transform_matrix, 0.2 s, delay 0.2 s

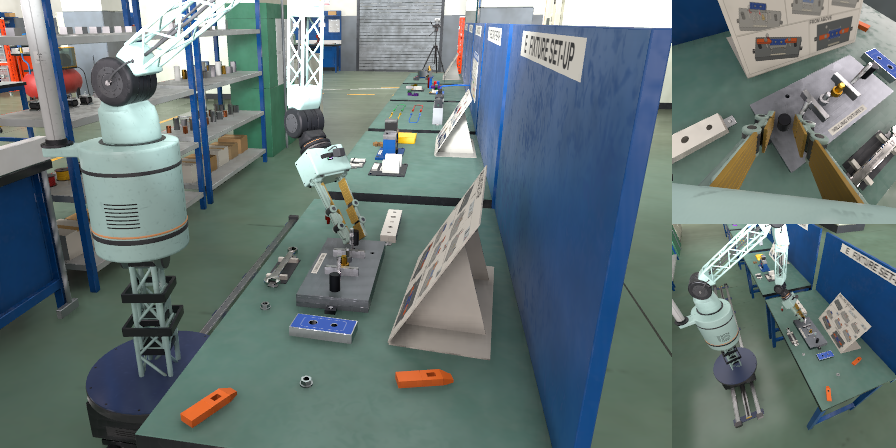R -291 -669 63, -49 -38 -78, -62 79 0, 38. Base. Camera -1640 -615 586, 94 -1 -35, -1 -100 0
matrix: -0.617 -0.617 -0.489 -0.291 -0.483 0.787 -0.385 -0.669 0.622 -0.001 -0.783 0.063; gripper: 0.038
base: 0.000 0.000 0.000

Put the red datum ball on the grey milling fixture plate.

matrix: -0.617 -0.619 -0.486 -0.275 -0.484 0.786 -0.385 -0.660 0.620 -0.002 -0.784 0.103
